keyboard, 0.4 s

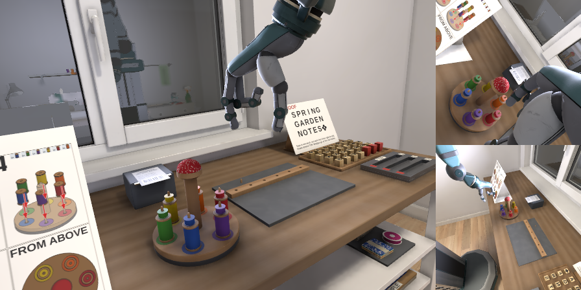R 50 72 390, 0 100 0, -81 0 58, 38, tips 15 10 125, 15 84 125, 6 43 74. Base. Camera 323, -2 26 97, 100 9 0

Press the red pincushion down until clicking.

esc
